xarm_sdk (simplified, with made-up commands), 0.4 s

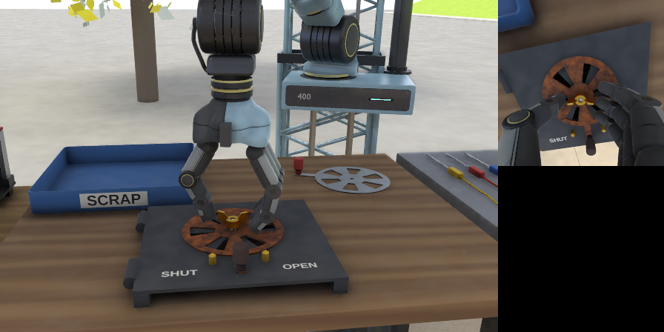R 821 -107 62, 0 0 -100, -8 100 0, 55, tips 0 -40 176, 30 38 178, 0 38 178, -30 38 178. Base. Camera 1480 49 372, -93 -18 -33, -20 98 0
arm.set_servo_cartesian([820.7, -107.2, 62.3, 179.8, 0.0, -175.6])
arm.set_gripper_position(309)
arm.move_thumb(0.0, -40.4, 175.8)
arm.move_index(30.3, 38.2, 177.8)
arm.move_middle(0.0, 38.3, 177.8)
arm.move_ring(-30.3, 38.2, 177.8)
base.move(0.0, 0.0, 0.0)

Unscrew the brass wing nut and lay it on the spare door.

arm.set_servo_cartesian([821.7, -107.7, 62.2, 179.8, 0.0, -172.6])
arm.set_gripper_position(225)
arm.move_thumb(0.0, -31.6, 175.8)
arm.move_index(30.3, 29.5, 177.8)
arm.move_middle(0.0, 29.5, 177.8)
arm.move_ring(-30.3, 29.5, 177.8)
base.move(0.1, 0.0, 0.0)
